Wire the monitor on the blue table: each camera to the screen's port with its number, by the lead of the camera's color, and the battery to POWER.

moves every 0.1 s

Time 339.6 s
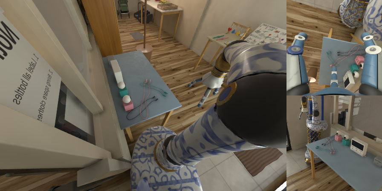C554 R587606335500600501400500490142t500418647i571541647m429541647e547529266

R502501499
B500499501
B500496504
B500491507
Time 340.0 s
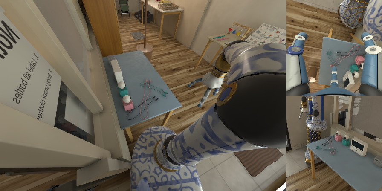C554 R587606335501600501400501490142t500418647i571541647m429541647e547529266

B500486510
B500482514
B501478518
B501474521
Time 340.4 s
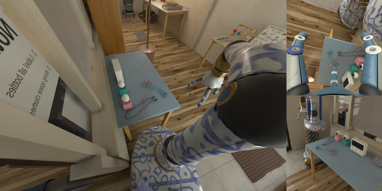C554 R587606335501600501400501490142t500418647i571541647m429541647e546529266

B501469525
B501465528
B501462530
B501458533
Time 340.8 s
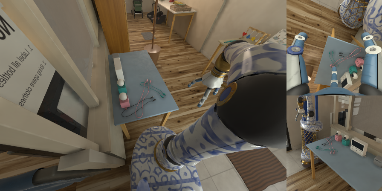C554 R586607335500600501400500490142t500418647i571541647m429541647e544529266

B500454538
B500452539
B502449541
B503448541
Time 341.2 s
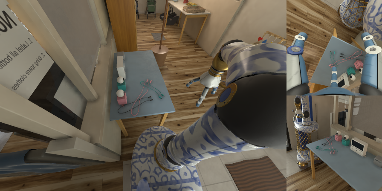C553 R584607337501600501400501490142t500418647i571541647m429541647e541529267

B503444543
B503444543
B504442545
B504441546
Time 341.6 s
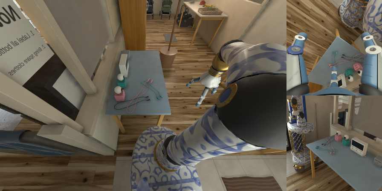C553 R584607337500600501400500490142t500418647i571541647m429541647e541529267

B504440548
B503440548
B503439548
B502440546
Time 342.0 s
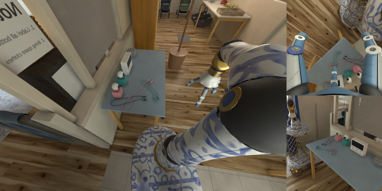C554 R581608335500600500400500491142t500418647i571541647m429541647e537529263

B502442547
B503441547
B503443545
B503445544
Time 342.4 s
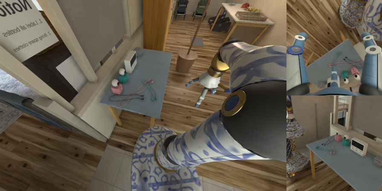C554 R581607335500600501400500490142t500418647i571541647m429541647e538529261

B503447542
B502448540
B502451539
B502455536
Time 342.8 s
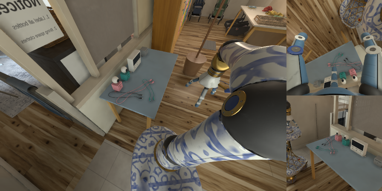C554 R581607335500600501400500490142t500418647i571541647m429541647e538529261

B502458533
B501461531
B501465528
B501469525
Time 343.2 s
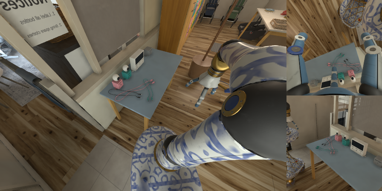C554 R581607335500600501400500490142t500418647i571541647m429541647e539529262

B501473521
B501476518
B500482515
B500487512
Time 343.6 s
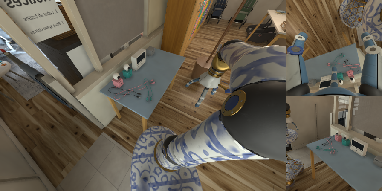C554 R581607334500600500400500490142t500418647i571541647m429541647e541529261

B499491509
B499495505
B500498503
B502496504
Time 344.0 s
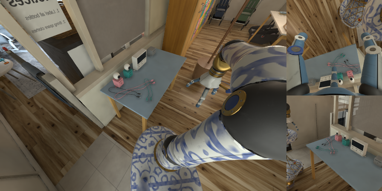C554 R582607334500600501400500490142t500418647i571541647m429541647e543529261

B504491508
B507485513
B510480517
B514474519
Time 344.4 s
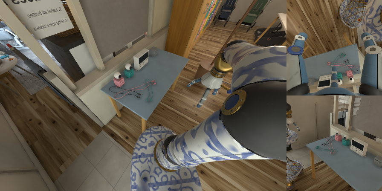C554 R584606333500600501400500490142t500418647i571541647m429541647e543529260

B517469523
B519465527
R499500498 B522459531
B524456534
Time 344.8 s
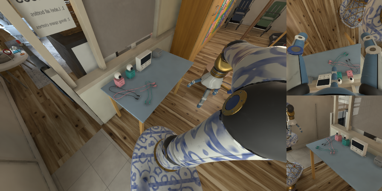C554 R584606333500600501400500490142t500418647i571541647m429541647e542529258

B526452537
B526449540
B530447543
B532444545
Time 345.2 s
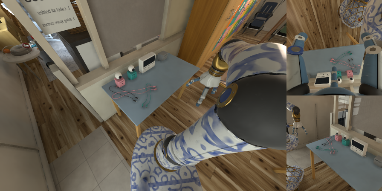C553 R583607337500600500400500490142t500418647i571541647m429541647e541528265

B532442547
B533439549
B535437550
B535436551
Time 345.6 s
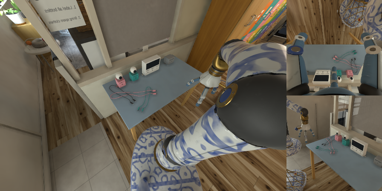C553 R583606337500600501400500490142t500418647i571541647m429541647e540528265

B535436552
B535437551
B536436551
B536436551
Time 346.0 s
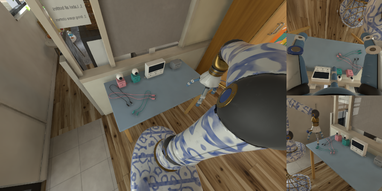C553 R583607337500600501400500490142t500418647i571541647m429541647e540528265

B535437550
B534439549
B533441548
B531444545
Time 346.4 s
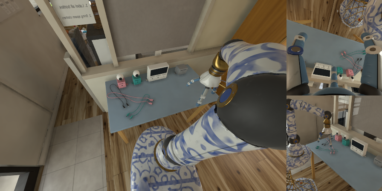C553 R583606337500600501400500490142t500418647i571541647m429541647e541528265

B530445544
B528448541
B526452538
B523457535
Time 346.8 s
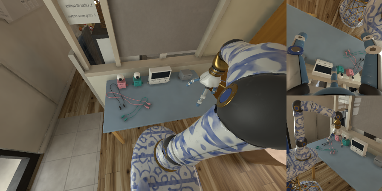C553 R583607337500600501400500490142t500418647i571541647m429541647e541528266

B521461532
B519464529
B517468525
B513474520
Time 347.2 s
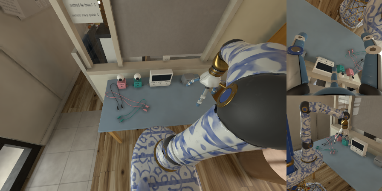C553 R583607337500600501400500490142t500418647i571541647m429541647e542528266

B511479517
B508484513
B505489508
B503495504
